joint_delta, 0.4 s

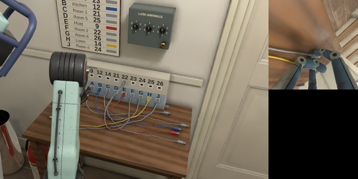R joints -18 9 120 34 44 -115, 336 229 10, -13 43 -89, -26 85 45, 18, tips 0 25 110, 12 3 142, -13 3 143. Torso joints 83. Base. Camera -409 -289 843, 80 17 -57, 24 -97 6

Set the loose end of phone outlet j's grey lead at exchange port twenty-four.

R507451495481532563485t500500500i485499492m515498492 B500500500
